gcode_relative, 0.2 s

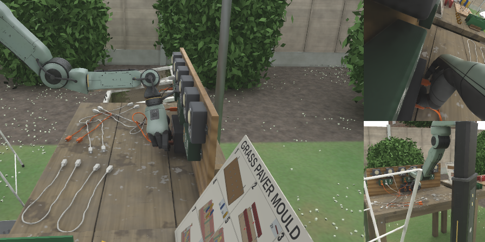R 609 -436 27, 35 0 -94, -63 -74 -23, 16, tips 22 31 129, 23 80 130, 8 52 89, -13 49 79. Base. Camera -85 -1376 613, 58 72 -38, 79 -62 3

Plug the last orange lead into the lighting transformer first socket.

G91 G1 X-4.3 Y3.7 Z3.0 A0.0 B0.0 C0.3 S16.1
M100 (middle) -1.0 -0.1 1.0
M100 (ring) 0.0 -0.1 1.1
